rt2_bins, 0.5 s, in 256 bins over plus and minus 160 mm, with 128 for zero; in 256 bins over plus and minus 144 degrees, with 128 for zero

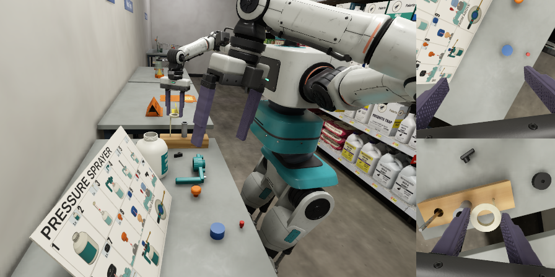R 433 -307 171, 2 0 -100, 91 -41 2, 52. L 364 320 328, 18 0 -98, -85 -50 -15, 128. Base. Camera 490 781 536, -19 -89 -41, -98 18 6

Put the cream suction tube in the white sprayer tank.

0 128 128 128 128 128 128 169 128 128 128 128 128 128 0 128 128 128
